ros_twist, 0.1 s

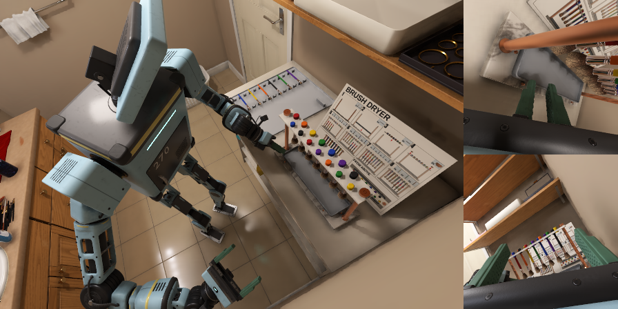R 506 -249 222, 51 73 45, 86 -41 -31, 99. L 456 227 92, 75 7 -66, 64 -36 68, 18. Base. Camera 632 -273 906, -38 42 -82, 89 41 -20

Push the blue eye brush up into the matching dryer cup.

right_twist: {linear: {x: 0.000, y: 0.000, z: 0.000}, angular: {x: 0.00, y: 0.00, z: 0.00}}
right_gripper: {position: 0.100}
left_twist: {linear: {x: -0.181, y: 0.190, z: -0.066}, angular: {x: -0.76, y: 0.73, z: 0.23}}
left_gripper: {position: 0.018}
cmd_vel: {linear: {x: 0.000, y: 0.000}, angular: {z: 0.00}}
